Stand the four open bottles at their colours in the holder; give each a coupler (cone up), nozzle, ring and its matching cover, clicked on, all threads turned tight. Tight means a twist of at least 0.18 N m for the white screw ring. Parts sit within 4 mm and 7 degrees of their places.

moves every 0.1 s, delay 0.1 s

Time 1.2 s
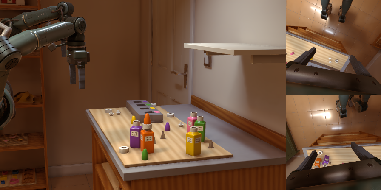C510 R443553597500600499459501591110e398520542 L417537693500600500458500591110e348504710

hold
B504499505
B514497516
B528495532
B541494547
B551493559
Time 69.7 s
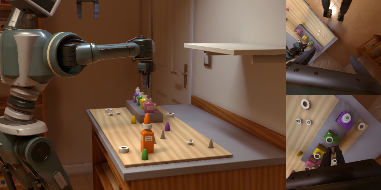C510 R508577736499600500547500588015e503523659 L434492748500600500423500564110e364459735

R476492546
R481499536
R488507523
R495508510
hold
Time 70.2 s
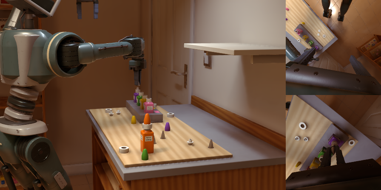C510 R498576754500600500547500588015e492523679 L434492749500600500423500564110e364459735

hold
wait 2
R500501500
R501503501
R501504501
R500505501
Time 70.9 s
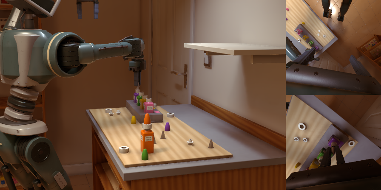C510 R498577755500600500547500588015e491524680 L434492748500600500423500564110e364459735

R500505501
R500505500
R500505500
R500506500
hold
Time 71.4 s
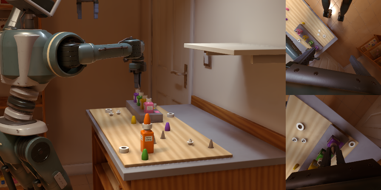C510 R499580755500600500547500588015e491525680 L434492748500600500423500564110e364459735

R500502500
hold
hold
R500500500500500500516
hold
hold
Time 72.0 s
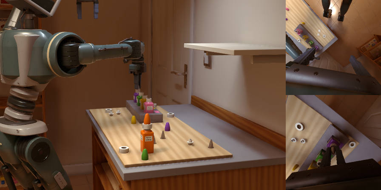C510 R499581755500600501547500588020e491526680 L434492748500600500423500564110e364459735

hold
hold
hold
R500486500
R501472498500500500519
R510467490500497500500
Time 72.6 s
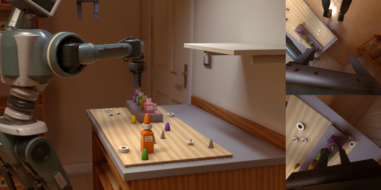C510 R499577755500600501547500588031e491525680 L434492749500600500423500564110e364459735

R520474479499493500500
R529493469500489500500
R533513465500488500500
R535525463500488500500
R534527464500488500500
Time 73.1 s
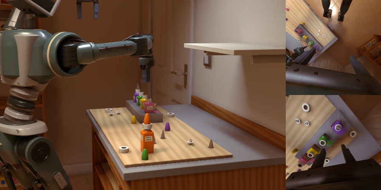C510 R511573741500600501532500595050e499521669 L434492748500600500423500564110e364459735

R533527464500487500500
R533527464499487500500
R534528463499488500500
R534528464500488500500e508507473
R532530466500488499500e505509475
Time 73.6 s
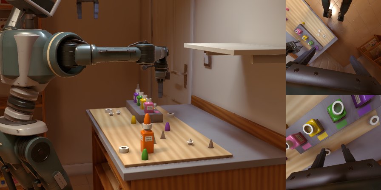C510 R529588721499600500509500600050e506528652 L434492748500600500423500564110e364459735

R528531470500490499500e503512480
R517531481500494500500
R508527491500497500500
R502516498
hold
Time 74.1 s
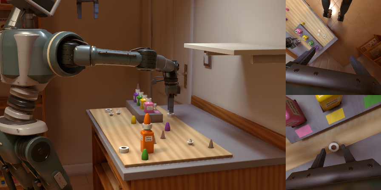C510 R539603710500600500496500600050e507534644 L434492748500600500423500564110e363459735

hold
R500499500
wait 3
R500506501
R501512501
R501514501
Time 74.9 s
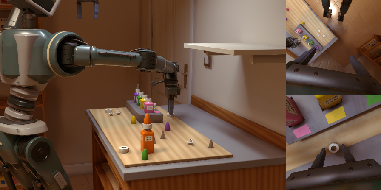C510 R539605710500600500496500600050e507535644 L434492748500600500423500564110e363459735

R500511501500500500478
R499506501
R500502500
hold
hold
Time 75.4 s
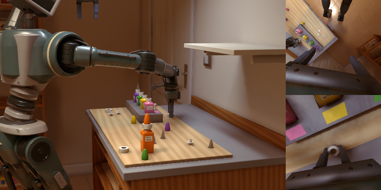C510 R539609711500600500496500600033e507537646 L434492748500600500423500564110e363459735

R500501500
R500501500500500500494
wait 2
R498490502500499500500
R494478507500497500500
R485471517500493500500
R476470525500489500500
R471470530500487500500
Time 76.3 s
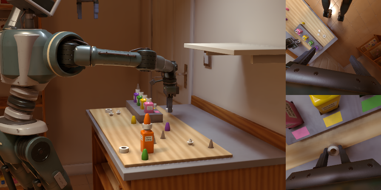C510 R536601714500600500491500600033e507534646 L434492748500600500423500564110e363459735

R471472531500487500500
R471472531500487500500
R471471531500487500500
R471472530500486501500
R471472531500486501500
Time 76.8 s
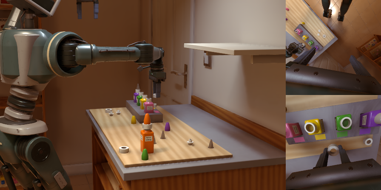C510 R521586730500600500468500595033e504528658 L434492748500600500423500564110e363459735

R471472531500487500500
R471473531500487500500
R470478532500486500500
R470485531500487500500
R477496524500490500500
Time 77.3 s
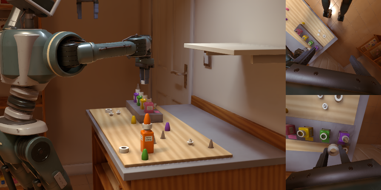C510 R506572747499600500445500583033e496522673 L434492748500600500423500564110e363459735

R486505514500494500500
R495507505501497500500
hold
R500500500
hold
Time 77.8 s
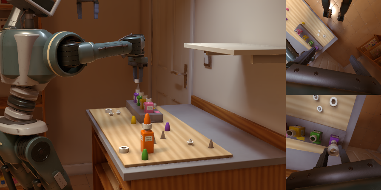C510 R499572754500600500436500577033e491522680 L434492748500600500423500564110e363459735

hold
hold
R500503502
R500507503
R500515502
R500520501
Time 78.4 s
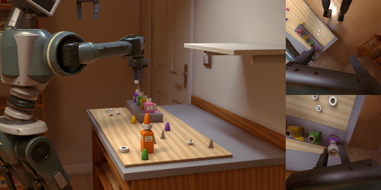C510 R499574755500600500436499577033e491523680 L434492748500600500423500564110e363459735

R500519500
R500514500
R500508499
hold
hold
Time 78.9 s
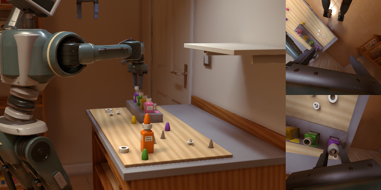C510 R499581755500600500436500577033e491527680 L434492748500600500423500564110e363459735

hold
hold
hold
R500499501
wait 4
R500502500
R500503499500505500500
R500503499499513500500
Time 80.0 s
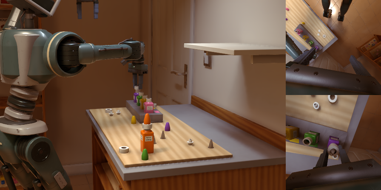C510 R499581755500600500437499577033e491527681 L434492748500600500423500564110e363459735

R500504500499524500500
R500504501500537500500
R500504500500545501500
R499503500500548501500
R499504499500549501500
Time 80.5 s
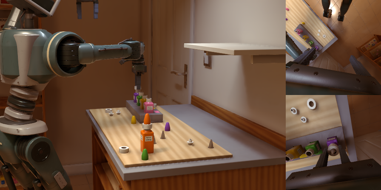C510 R499582755500600500491500600033e491527681 L434492748500600500423500564110e363459735

R499503499500548500500
R499503498500548500500
R500503498500548501500
R501503499500548501500
R502503500499549501500
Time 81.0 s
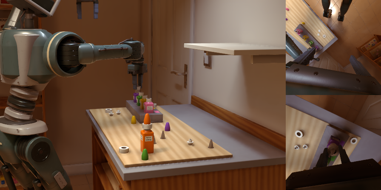C510 R499582755500600501570500571032e492527680 L434492748500600500423500564110e363459735

R502503500499549500500
R501503501500549500500
R500503501500549500500
R500503501499548500500
R499502500499548500500
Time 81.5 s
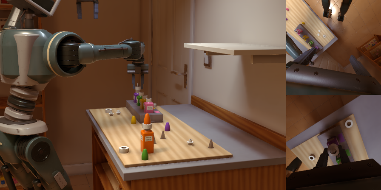C510 R499582755500600501600500498032e491527680 L434492748500600500423500564110e363459735

R498501500500549500500
R498501499500548500500
R499501499500547501500
R500502499500548501500
R500502499500548501500
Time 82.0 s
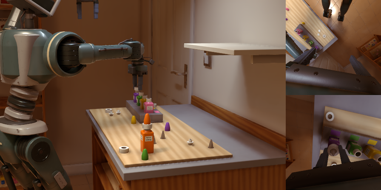C510 R499583755500600500556500417032e491527680 L434492748500600500423500564110e363459735

R500503499500548500500
R501503499500548501500
R502503500500548501500
R501503501499548501500
R500503501499549500500
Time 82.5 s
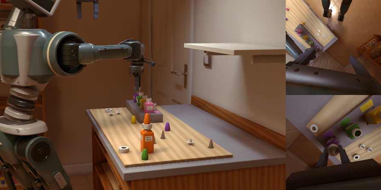C510 R499583755500600500471500404032e491527680 L434492748500600500423500564110e363459735

R500503500500548500500
R500503500500548500500
R500502500500548501500
R500502500500546501500
R500502500500530500500
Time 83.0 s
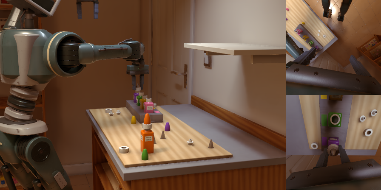C510 R499583755500600500408500461032e491527681 L434492748500600500423500564110e363459735

R500502500500512500500
hold
hold
R500502500500477500511
R500502500500454500500
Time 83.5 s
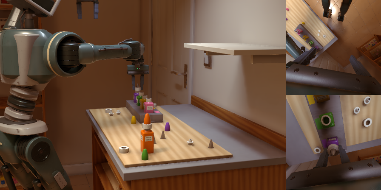C510 R499583755500600500403500476032e491527681 L434492748500600500423500564110e363459735

R500502500500444500500
R500500500500444500500
R500500499500444500500
R500500499500444500500
R501500500500443500500
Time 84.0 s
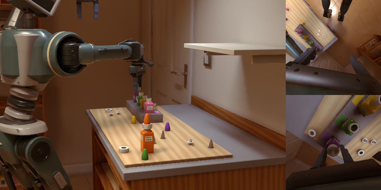C510 R499583755500600499469499405043e491527681 L434492748500600500423500564110e363459735

R500500500500444500500
R500500500500444500500
R500500500500444500500
R501500500500444500500
R500500500500443500500
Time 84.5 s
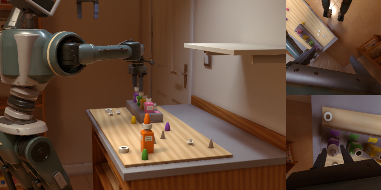C510 R499583755500600499566499425043e491528681 L434492748500600500423500564110e363459735

R500500500500443500500
R500500500500444500500
R501500500500444500500
R501500500500444500500
R500500500500444500500
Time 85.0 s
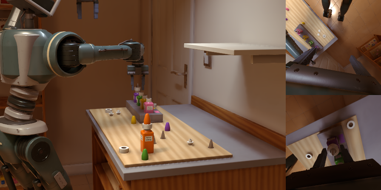C510 R499583755501600499598500518043e491528681 L434492748500600500423500564110e363459735

R500500501500444500500
R500500501500444500500
R500500500500443500500
R499500500500443500500
R500500500500444500500
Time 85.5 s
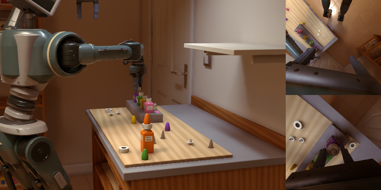C510 R499583755501600500534500594043e491528681 L434492748500600500423500564110e363459735

R500500501500445500500
R500500500500444500500
R499500500500444500500
R500500500500444500500
R500500500500443500500
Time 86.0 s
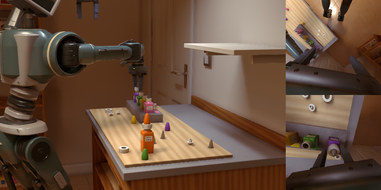C510 R499583755500600500438500578043e491528680 L434492748500600500423500564110e363459735

R500500500500447500485
R500500500500469500500
R500500500500494500500
R500500500500523500500
R500500500500545500500
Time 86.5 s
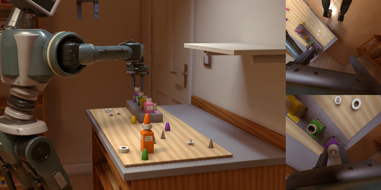C510 R499583755500600500407500536033e491528680 L434492748500600500423500564110e363459735

R500500500500554500493
R500500500500556500504
R500501500500556500500
R501501500500556500500
R501501500500556500500
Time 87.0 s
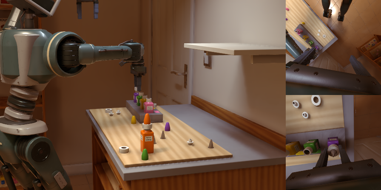C510 R499583755501600500479500598033e491528681 L434492748500600500423500564110e363459735

R501501500500556500500
R501501500500556500500
R501501499500556500500
R501501499500556500500
R501501499500556500500
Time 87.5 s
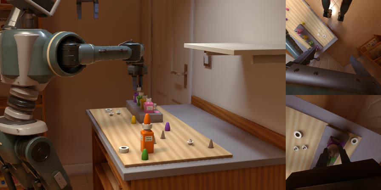C510 R499583755500600500573500569033e491529681 L434492749500600500423500564110e363459735

R500501499500555500500
R500501499500556499500
R500501499499557500500
R501501499499555500500
R500501500499556500500
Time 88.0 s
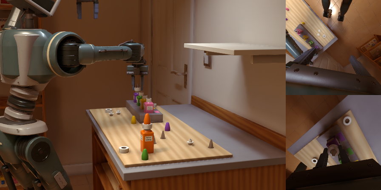C510 R499584755500600500596500474033e491529681 L434492748500600500423500564110e363459735

R500501499499556500500e500497501
R500501499499556499500
R500501499499556499500
R500501499499556500500
R500501499499556500500
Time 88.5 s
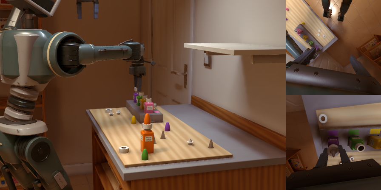C510 R499584755500600500528500404033e491528681 L434492749500600500423500564110e363459735

R500501499499556500500
R500501499499556500500
R500501499499556500500
R500500500499556500500
R500500500499556500500
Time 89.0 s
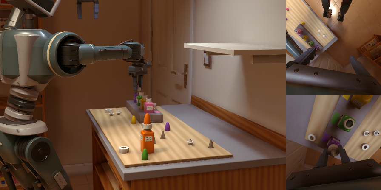C510 R499584755500600500432500426033e491528681 L434492748500600500423500564110e363459735

R500500500500552500500
R500500500500533500500
R500500500500514500500
hold
hold
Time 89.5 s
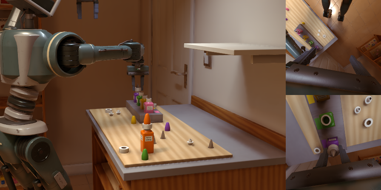C510 R499584755500600500402500479033e491528681 L434492748500600500423500564110e363459735

R500500500500476500510
R500500500500453500500
R500500499500444500500
R500500500500445500500
R500500500500444500500
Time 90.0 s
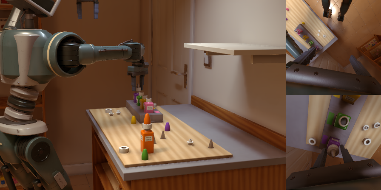C510 R499584755500600500434500425043e491528680 L434492748500600500423500564110e363459735

R499500500500444500500
R500500500500443500500
R500500500500444499500
R500500500500443499500
R500500500500444500500
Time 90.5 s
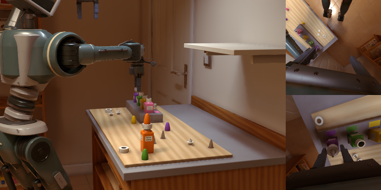C510 R499584755500600499531499405043e491529681 L434492748500600500423500564110e363459735

R501500500500444500500
R500500500500444500500
R500500500500444500500
R500500500500444500500
R500500500500444500500
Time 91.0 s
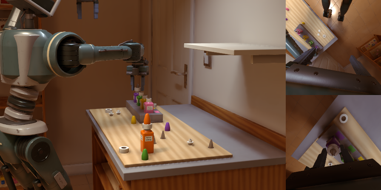C510 R499584755501600499598499478043e491529681 L434492748500600500423500564110e363459735

R500500500500444500500
R500500500500443500500
R500500501500443500500
R500500501500444500500
R500500500500444500500
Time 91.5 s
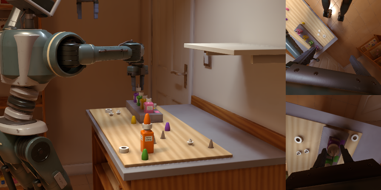C510 R499584755501600500569500572043e491529681 L434492748500600500423500564110e363459735

R500500500500443500500
R500500500500444500500
R500500500500444500500
R500500500500444500500
R500500500500443500500
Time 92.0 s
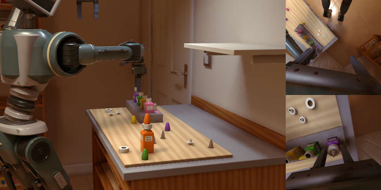C510 R499584755500600500473500596043e491529680 L434492748500600500423500564110e363459735

R500500500500443500500
R500500500500443500500
R500500500500448500485
R500500500500469500500
R500500500500494500500
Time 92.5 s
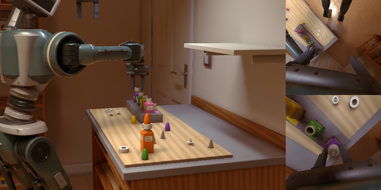C510 R499584755500600500405500532035e491529680 L434492748500600500423500564110e363459735

R500500500500523499500
R500500500500544500500
R500500500500554500493
R500500500500557500504
R500500500500556500500
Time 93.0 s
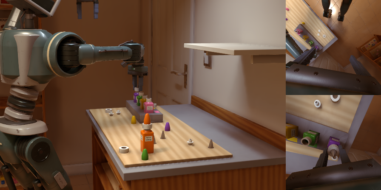C510 R499584755500600500440500580033e491529680 L434492748500600500423500564110e363459735

R501500500500556500500
R501500500500556500500
R501500500500556500500
R501500499500556500500
R501500499500556500500
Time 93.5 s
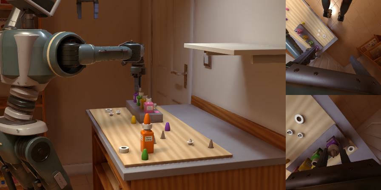C510 R499584755500600500538500593033e491529681 L434492748500600500423500564110e363459735

R500500499500556500500
R500501499500557500500
R500501499499556500500e500496500
R500501499499556500500
R500501500499556500500
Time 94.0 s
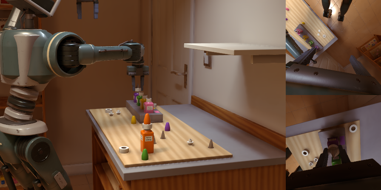C510 R499584755500600500599500516033e491529680 L434492748500600500423500564110e364459735

R500501500500556500500
R500501499500556500500
R500501499500556500500
R500501500499556500500
R500501500499556500500
